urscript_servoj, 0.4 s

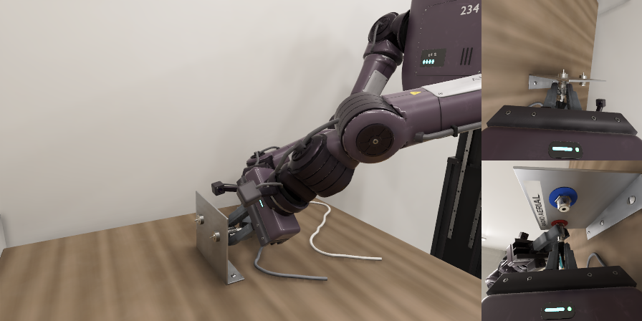R joints 27 -7 9 47 -60 -7 66, 641 41 875, 52 85 -12, 1 -14 -99, 9. L joints 68 29 -86 62 -34 9 131, 678 52 876, 38 -61 -70, 7 -73 68, 17. Torso joints 760. Camera 861 511 1133, -38 -89 -25, -92 39 2
servoj([0.4654, -0.1168, 0.1562, 0.8258, -1.0450, -0.1279, 1.1434]) # right
rq_move(234) # right
servoj([1.1856, 0.5011, -1.5040, 1.0751, -0.6005, 0.1631, 2.2917]) # left
rq_move(215) # left
set_torso([0.760])

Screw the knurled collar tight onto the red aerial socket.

servoj([0.4659, -0.1164, 0.1560, 0.8219, -1.0422, -0.1246, 1.1385]) # right
rq_move(255) # right
servoj([1.3942, 0.2369, -1.6900, 0.9348, -0.9456, -0.1164, 2.3680]) # left
rq_move(231) # left
set_torso([0.761])
